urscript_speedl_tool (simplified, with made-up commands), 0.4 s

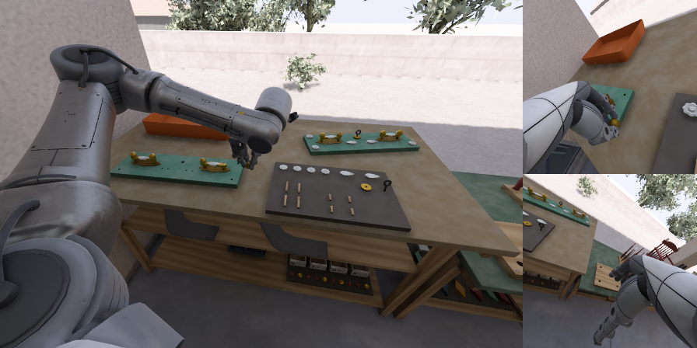R 613 229 82, 0 100 0, 49 0 87, 104, tips 9 -10 133, 25 112 135, 7 113 135, -11 113 131. L -42 380 526, 0 100 0, 72 0 -70, 11, tips 16 -36 134, 27 -64 136, 7 -61 135, -11 -47 60. Base. Head 29 39. Camera 483, 0 63 78, 100 0 0

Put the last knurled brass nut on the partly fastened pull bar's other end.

right: speedl(in_tool([0.000, 0.000, 0.000, 0.00, 0.00, 0.00]), a=5)
right: rq_move(0)
right: set_thumb([0.000, 0.000, 0.000])
right: set_index([0.000, 0.000, 0.000])
right: set_middle([0.000, 0.000, 0.000])
right: set_ring([0.000, 0.000, 0.000])
left: speedl(in_tool([-0.014, -0.174, 0.007, 0.00, 0.00, -1.02]), a=5)
left: rq_move(255)
left: set_thumb([0.000, -0.001, -0.002])
left: set_index([0.000, 0.000, 0.000])
left: set_middle([0.000, 0.000, 0.000])
left: set_ring([0.000, 0.000, 0.000])
set_base([0.000, 0.000, 0.000])
set_head([0.00, 0.00])
